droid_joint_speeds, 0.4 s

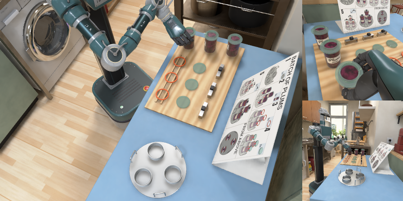R joints 58 -1 -92 111 12 -100 130, 397 236 85, 17 48 -86, 95 -33 0, 52, tips 15 10 124, 21 79 126, 4 77 126, -12 74 122, -27 73 109. Torso joints 660. Camera 1069 -418 1052, -45 26 -85, 63 77 -10

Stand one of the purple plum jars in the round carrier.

[0.05, 0.01, 0.07, 0.06, 0.07, -0.06, -0.04, 0.65, 0.004, 0.048, -0.009, -0.001, -0.029, -0.005, 0.000, -0.018, -0.005, 0.000, -0.007, 0.000, 0.000, 0.000, 0.000, 0.000]
